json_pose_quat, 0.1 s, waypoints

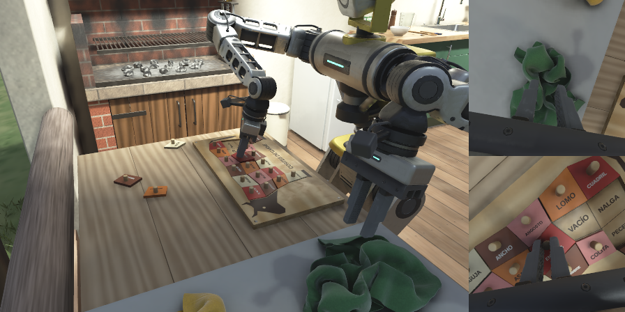R 328 -105 39, 23 -17 -96, -36 -93 8, 11. L 314 420 173, 25 4 -97, 15 -99 0, 25. Base. Camera 613 746 498, -26 -84 -47, -95 30 0
{"right": {"position": [0.328, -0.105, 0.039], "rotation": [0.063, 0.974, -0.175, 0.129], "gripper": 0.011}, "left": {"position": [0.314, 0.420, 0.173], "rotation": [0.011, -0.989, -0.074, -0.125], "gripper": 0.025}, "base": [0.000, 0.000, 0.000]}

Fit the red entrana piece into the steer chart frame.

{"right": {"position": [0.330, -0.105, 0.037], "rotation": [0.059, 0.975, -0.170, 0.134], "gripper": 0.008}, "left": {"position": [0.314, 0.419, 0.173], "rotation": [0.010, -0.990, -0.069, -0.124]}}
